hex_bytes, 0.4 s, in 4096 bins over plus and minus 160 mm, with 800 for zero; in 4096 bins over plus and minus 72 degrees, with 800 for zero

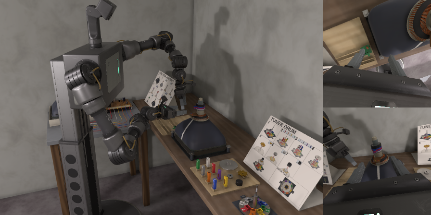R 97 625 1515, 83 14 54, 54 0 -84, 75. L 134 685 1734, 16 99 -4, -23 -1 -97, 69. Base. Camera 1650, -1 37 93, 100 1 0

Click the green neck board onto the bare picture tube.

80080080080080080051A69B709AAF85C859658601800800800
